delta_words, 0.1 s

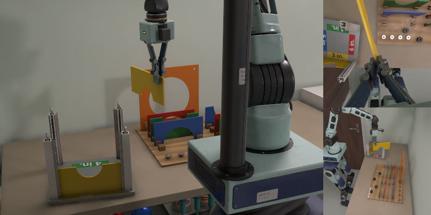R -19 371 1340, 0 100 2, 82 -1 57, 4. Base. Camera 696, -1 33 94, 100 2 0

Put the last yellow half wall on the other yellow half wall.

R left 33 up 5 near 42 tipnear 1 ccw 15 close 4 B500500500
